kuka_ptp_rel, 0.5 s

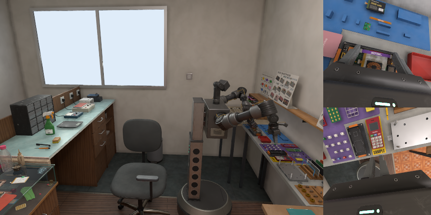R joints 136 43 -124 128 -67 10 -10, 476 -299 1014, 25 0 -97, 0 -100 -1, 13. L joints 109 31 -126 129 -63 -48 5, 554 235 897, 71 0 -71, 1 -100 0, 90. Torso joints 663. Base. Camera -318 -1877 1754, -7 96 -29, 100 7 0

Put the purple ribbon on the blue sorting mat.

L: PTP_REL {A1 0.94, A2 0.05, A3 0.28, A4 0.39, A5 -0.54, A6 0.93, A7 0.49}
L: GRIP(84.0)
